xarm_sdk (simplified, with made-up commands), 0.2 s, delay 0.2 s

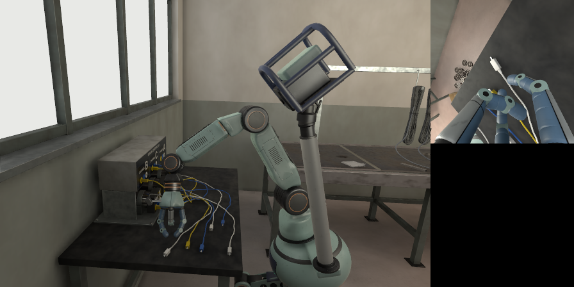R 448 204 51, -5 41 -91, 11 -90 -42, 28, tips 0 28 102, 17 9 147, -17 9 147. Base. Camera 253 1047 599, 5 -97 -24, -100 -6 3
arm.set_servo_cartesian([447.8, 204.3, 51.5, -155.5, -0.2, 6.9])
arm.set_gripper_position(170)
arm.move_thumb(0.0, 28.4, 101.9)
arm.move_index(16.8, 8.9, 146.8)
arm.move_middle(-16.7, 9.5, 146.9)
base.move(0.0, 0.0, 0.0)

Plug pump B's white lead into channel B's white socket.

arm.set_servo_cartesian([448.2, 210.0, 50.2, -155.5, -0.2, 3.6])
arm.set_gripper_position(171)
arm.move_index(16.9, 9.1, 146.8)
arm.move_middle(-16.1, 9.2, 146.7)
base.move(0.1, 0.0, 0.0)
